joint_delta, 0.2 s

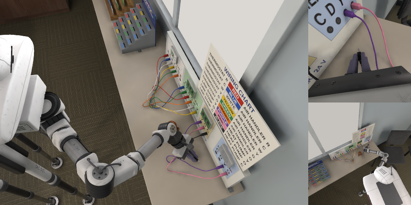R joints 59 101 -110 107 -133 69 100, 841 -171 822, 57 -42 -71, -59 -81 0, 11. Torso joints 570. Base. Camera 609 -462 1850, 6 52 -85, 99 -12 0

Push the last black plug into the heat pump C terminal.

R523531532514535470442489 B500500500
